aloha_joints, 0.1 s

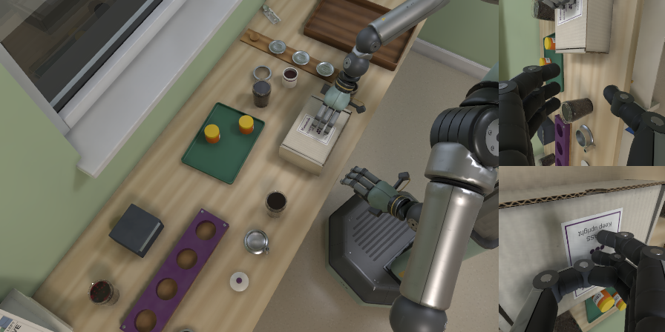R joints 68 9 -110 79 -37 -1 45, 436 138 88, -9 50 -86, -34 80 50, 0, tips 0 22 111, 23 25 145, 0 19 143, -23 23 147. L joints -54 54 -53 135 67 -7 24, 205 256 176, 81 0 -58, -57 -17 -80, 50, tips 0 35 145, 23 -33 146, 0 -33 147, -23 -33 147. Torso joints 870. Base. Camera 57 777 1288, 32 -27 -91, -65 -76 0
[-0.946, 0.949, -0.929, 2.357, 1.173, -0.120, 0.417, 0.39, 0.000, 0.035, 0.145, 0.023, -0.033, 0.146, 0.000, -0.033, 0.147, -0.023, -0.033, 0.147, 1.188, 0.149, -1.920, 1.386, -0.642, -0.010, 0.785, 0.00, 0.000, 0.022, 0.111, 0.023, 0.025, 0.145, 0.000, 0.019, 0.143, -0.023, 0.023, 0.147, 0.870, 0.000, 0.000, 0.000]

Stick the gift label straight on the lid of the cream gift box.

[-0.946, 0.945, -0.931, 2.356, 1.174, -0.118, 0.413, 0.40, 0.000, 0.034, 0.145, 0.023, -0.032, 0.146, 0.000, -0.032, 0.147, -0.023, -0.033, 0.147, 1.203, 0.219, -1.926, 1.478, -0.639, -0.039, 0.789, 0.00, 0.000, 0.022, 0.109, 0.023, 0.024, 0.146, 0.000, 0.018, 0.143, -0.023, 0.023, 0.147, 0.871, 0.000, 0.000, 0.000]
